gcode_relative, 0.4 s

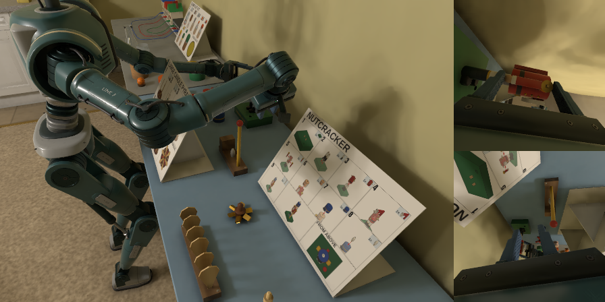R 542 -375 1037, 17 52 -84, -97 -5 -22, 33. L 682 62 926, 58 -81 1, 0 1 100, 90. Base. Camera 180 -1031 1474, 27 74 -62, 94 -34 0

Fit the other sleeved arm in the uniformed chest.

T1 G91 G1 X0.0 Y0.0 Z0.0 A0.0 B0.0 C0.0 S33.4
T2 G91 G1 X-0.1 Y-0.4 Z0.1 A0.0 B0.0 C0.0 S104.7
